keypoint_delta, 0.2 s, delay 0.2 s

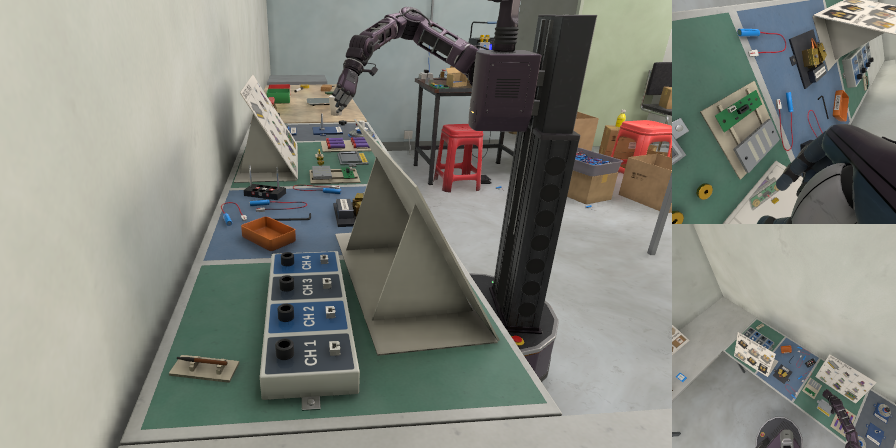R 7 274 1509, -51 84 19, 7 26 -96, 14, tips 12 20 104, 13 58 105, 5 37 62, -9 33 55, -18 33 50. Base. Camera 460, 0 41 91, 100 0 0

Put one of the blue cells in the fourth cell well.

R502499502500500499500500499t500500500i500500500m500500501r500500501l500500501 B508516514
